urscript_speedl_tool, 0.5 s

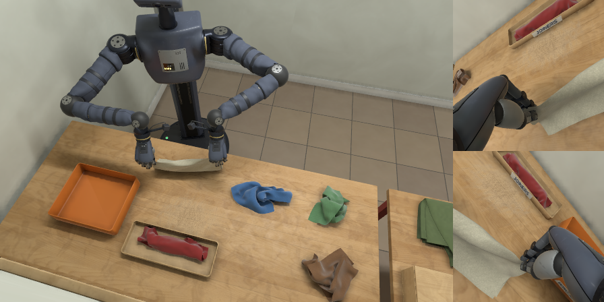R -342 1107 641, 0 99 15, 2 15 -99, 0, tips 14 39 125, 21 51 126, 4 50 125, -12 47 122, -28 49 109. L -67 1105 645, 0 99 14, -1 -14 99, 0, tips 16 -37 126, 22 -49 125, 3 -48 126, -12 -47 122, -28 -49 109. Base. Camera 1219, -1 85 53, 100 1 0

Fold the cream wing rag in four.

speedl(in_tool([-0.001, 0.087, 0.058, 0.16, -0.01, 0.00]), a=5) # right
rq_move(255) # right
set_thumb([0.000, 0.000, 0.000]) # right
set_index([0.000, 0.000, 0.000]) # right
set_middle([0.000, 0.000, 0.000]) # right
set_ring([0.000, 0.000, 0.000]) # right
set_little([0.000, 0.000, 0.000]) # right
speedl(in_tool([-0.001, -0.087, 0.061, -0.16, 0.00, 0.00]), a=5) # left
rq_move(255) # left
set_thumb([0.000, 0.000, 0.000]) # left
set_index([0.000, 0.000, 0.000]) # left
set_middle([0.000, 0.000, 0.000]) # left
set_ring([0.000, 0.000, 0.000]) # left
set_little([0.000, 0.000, 0.000]) # left
set_base([0.000, 0.000, 0.000])
